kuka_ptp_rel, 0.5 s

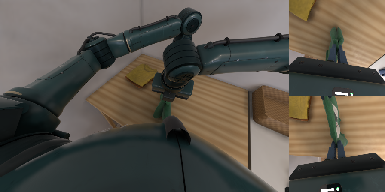R joints 99 17 -90 125 80 -95 112, 349 -15 972, 34 -3 -94, -8 -100 0, 7. L joints 85 5 -74 74 81 -103 63, 492 -27 969, 0 -1 -100, -7 -100 1, 7. Torso joints 356. Base. Head 14 53. Camera 102 18 1276, 59 15 -79, 25 -97 0

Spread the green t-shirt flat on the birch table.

R: PTP_REL {A1 0.70, A2 -3.88, A3 -0.67, A4 -3.20, A5 0.38, A6 0.66, A7 0.80}
R: GRIP(7.2)
L: PTP_REL {A1 -0.45, A2 3.26, A3 0.43, A4 2.66, A5 0.24, A6 -0.38, A7 -0.68}
L: GRIP(6.6)
